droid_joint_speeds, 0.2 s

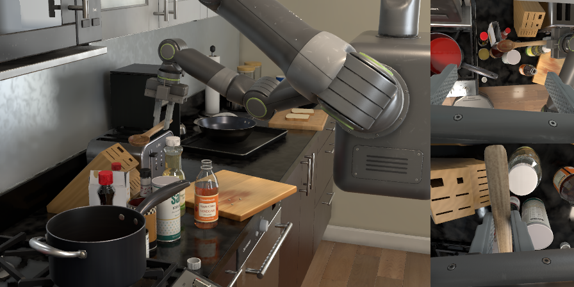R joints 59 32 54 29 -106 -98, 700 -395 275, 16 5 -99, -98 -8 -16, 20. L joints 121 -7 28 26 -113 37, 604 -127 669, 37 -17 -92, -10 -99 14, 110. Torso joints 918. Camera -4 1257 706, 30 -92 -26, -95 -32 1

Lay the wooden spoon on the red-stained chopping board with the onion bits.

[-0.23, 0.46, 0.04, 0.45, -0.08, -0.07, 1.00, 0.00, 0.00, 0.00, 0.00, 0.00, 0.00, 0.00, 0.000]
